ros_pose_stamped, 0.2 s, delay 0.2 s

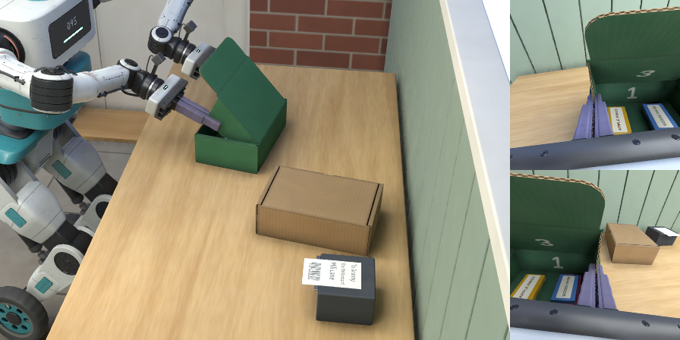R 589 -111 897, 94 -4 -35, -6 -100 -5, 2. L 591 108 898, 93 3 -36, 6 -100 7, 2. Base. Camera 1168 -1620 1869, -25 79 -57, 95 31 1
right_pose: {position: {x: 0.5895, y: -0.1112, z: 0.8970}, orientation: {x: -0.821, y: 0.041, z: -0.570, w: 0.005}}
right_gripper: {position: 0.0018}
left_pose: {position: {x: 0.5914, y: 0.1084, z: 0.8977}, orientation: {x: 0.824, y: 0.044, z: 0.565, w: 0.010}}
left_gripper: {position: 0.0018}
base: {forward: 0.0000, left: 0.0000, turn_left: 0.000}

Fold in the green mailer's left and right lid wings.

right_pose: {position: {x: 0.5758, y: -0.1107, z: 0.9001}, orientation: {x: -0.830, y: 0.041, z: -0.556, w: 0.012}}
right_gripper: {position: 0.0158}
left_pose: {position: {x: 0.5919, y: 0.1095, z: 0.8900}, orientation: {x: 0.833, y: 0.046, z: 0.551, w: 0.011}}
left_gripper: {position: 0.0000}
base: {forward: 0.0001, left: -0.0001, turn_left: 0.000}
